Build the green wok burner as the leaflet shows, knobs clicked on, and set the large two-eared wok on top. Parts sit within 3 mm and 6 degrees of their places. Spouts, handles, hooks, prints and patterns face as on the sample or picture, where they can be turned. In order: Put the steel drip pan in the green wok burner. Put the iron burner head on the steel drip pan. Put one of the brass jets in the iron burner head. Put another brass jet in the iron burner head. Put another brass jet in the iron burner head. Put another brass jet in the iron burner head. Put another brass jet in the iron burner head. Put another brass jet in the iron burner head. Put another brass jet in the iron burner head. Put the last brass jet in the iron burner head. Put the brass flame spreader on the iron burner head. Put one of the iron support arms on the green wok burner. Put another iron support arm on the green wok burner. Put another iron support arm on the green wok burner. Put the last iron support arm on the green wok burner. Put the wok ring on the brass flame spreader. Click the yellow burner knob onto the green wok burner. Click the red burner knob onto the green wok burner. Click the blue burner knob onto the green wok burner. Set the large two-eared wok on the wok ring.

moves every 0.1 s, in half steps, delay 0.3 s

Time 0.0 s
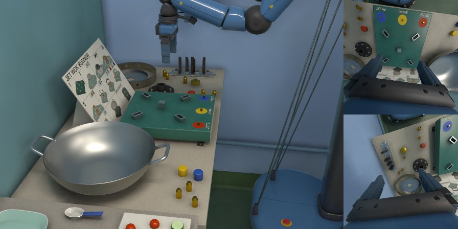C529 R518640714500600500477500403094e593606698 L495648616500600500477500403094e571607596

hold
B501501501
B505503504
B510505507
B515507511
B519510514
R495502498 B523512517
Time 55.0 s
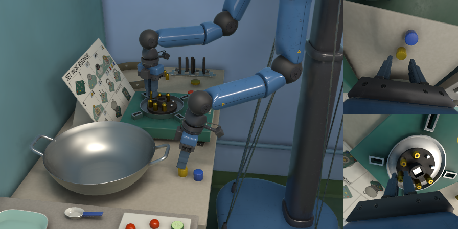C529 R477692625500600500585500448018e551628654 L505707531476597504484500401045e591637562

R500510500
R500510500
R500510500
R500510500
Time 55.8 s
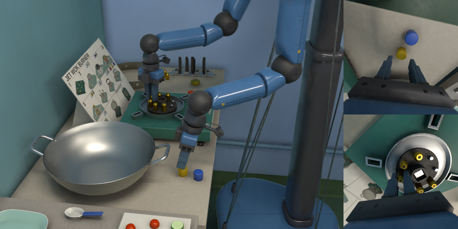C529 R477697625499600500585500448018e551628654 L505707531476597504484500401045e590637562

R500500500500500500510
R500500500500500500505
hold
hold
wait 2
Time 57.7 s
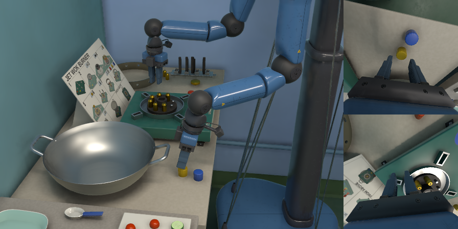C529 R481690653500600499588500453023e560633664 L505707531476597504484500401045e590637562

R517522601500492500500
R515522602502494499500
R515520602502494499500
R512520601503494501500
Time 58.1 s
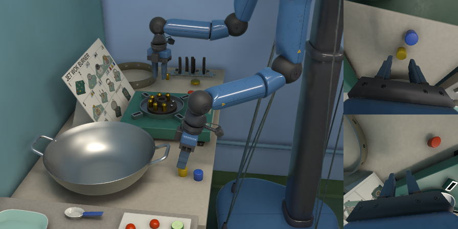C529 R484695675500600499591500458031e564634670 L505707531476597504484500401045e590637562

R514520600503494501500
R514520600500494500500
R514520596500494500500
R511520581502494499500
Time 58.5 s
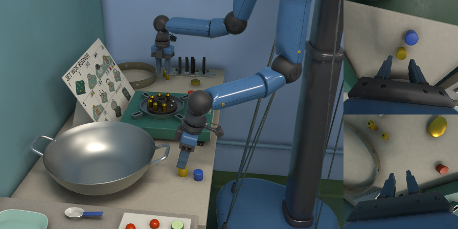C529 R487700698500600500593500463031e564634676 L505707531476597504484500401045e590637562

R508524552
R503524523
R501512506
hold
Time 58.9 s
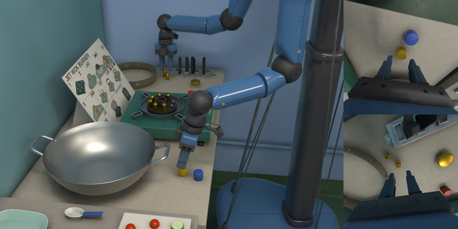C529 R490704719500600499594500467031e560632683 L505707531476597504484500401045e590637562

hold
hold
R500508500
R500518500
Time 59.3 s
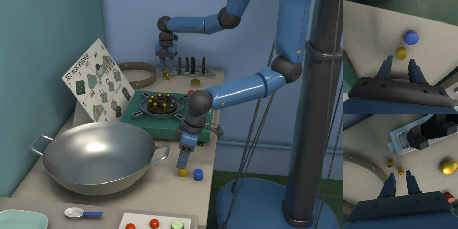C529 R491708722500600500595500467031e559631685 L505707531476597504484500401045e590637562

R498526501
R500528500
R500524500
R500518500
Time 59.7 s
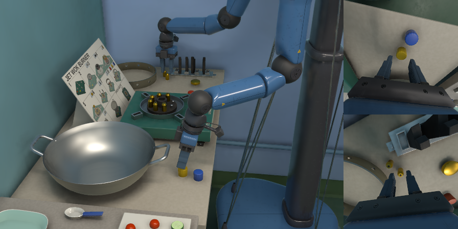C529 R491710722500600500594500467031e558631685 L505707531476597504484500401045e590637562

R500510500
hold
hold
R500500500500500500469
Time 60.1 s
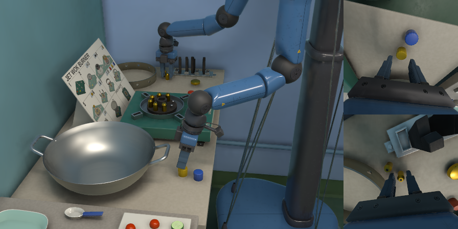C529 R491715722501600500594499467031e556630686 L505707531476597504484500401045e590637562

hold
hold
hold
hold
hold
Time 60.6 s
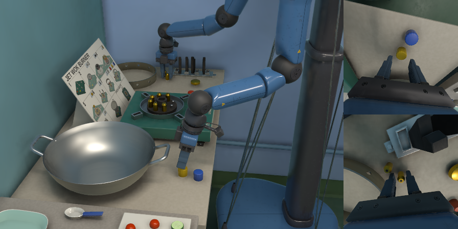C529 R491716722500600500594500467023e556630686 L505707531476597504484500401045e590637562

R502496499
R501482497
R500468491
R501456466500502500500
R503450438500504500500
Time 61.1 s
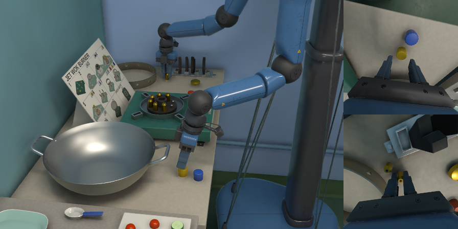C529 R491716722500600500594500467018e556630686 L505707531476597504484500401045e590637562

R506454417500504500500
R505460406500504500500
R505464402498506501500
R504464400498506501500
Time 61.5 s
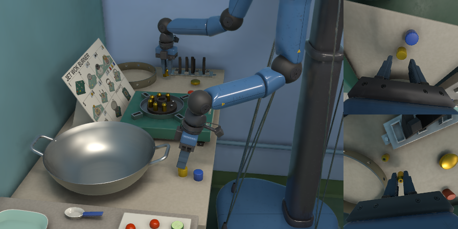C529 R491705712500600500594500465018e564634679 L505707531476597504484500401045e590637562

R505464402499506498500
R507464401499506498500
R505464402498506501500
R504464400498506501500
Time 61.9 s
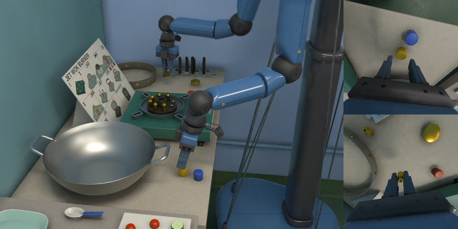C529 R492698693499600501592501462018e570635673 L505707531476597504484500401045e590637562

R506468399497504499500
R506474399499504498500
R505480397499506498500
R504484395498506501500
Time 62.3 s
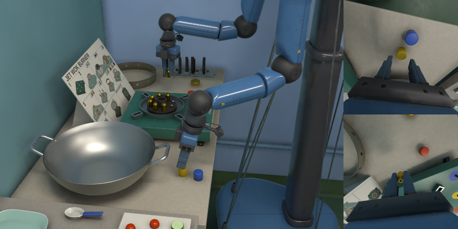C529 R493690671499600501591501458018e573636669 L505707531476597504484500401045e590637562

R503488394498506501500
R503492394497506499500
R506498394499506498500
R506504394500506500500
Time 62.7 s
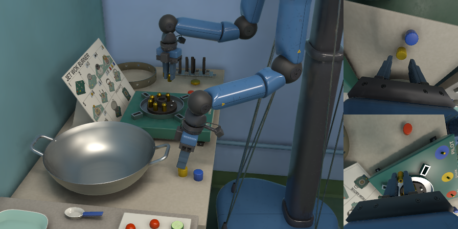C529 R495685649500600501589500454018e573636665 L505707531476597504484500401045e590637562

R504512404498506501500
R502522419498506501500
R502530450
R501530479
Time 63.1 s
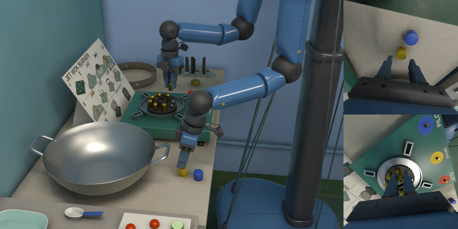C529 R496685625500600501587500450018e568635658 L505707531476597504484500401045e590637562

R500518496
R500506500
hold
hold
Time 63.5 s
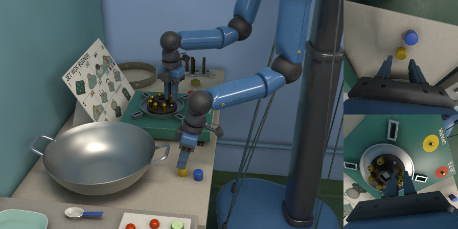C529 R497691613500600501585500448018e565633654 L505707531476597504484500401045e590637562

hold
R500502500
R500504500
R500508500
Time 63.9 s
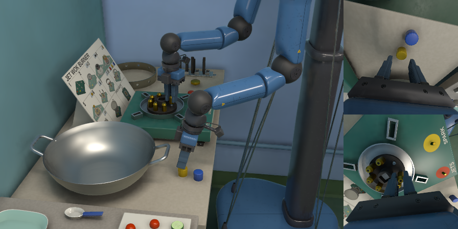C529 R497692613500600500585500448018e565633654 L505707531476597504484500401045e590637562

R500510500
R500510500
R500510500
R500510500
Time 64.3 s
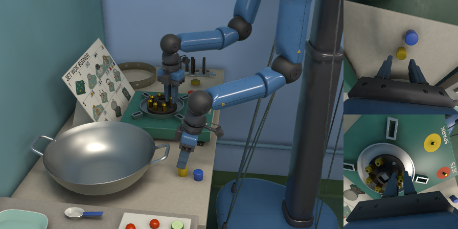C529 R497693613500600500585500448018e565633654 L505707531476597504484500401045e590637562

R500510500
R500510500
R500508500
hold
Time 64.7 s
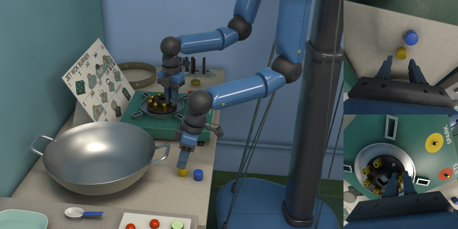C529 R497695613500600500585500448018e565633654 L505707531476597504484500401045e590637562

hold
R500500500500500500510
R500500500499500498505
hold
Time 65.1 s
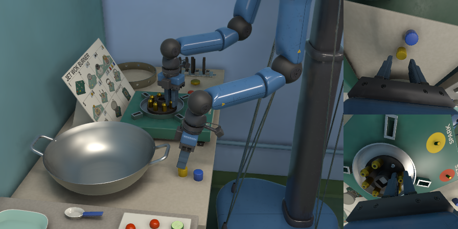C529 R497697613500600500585500448018e565633654 L505707531476597504484500401045e590637562

hold
hold
hold
R500492500
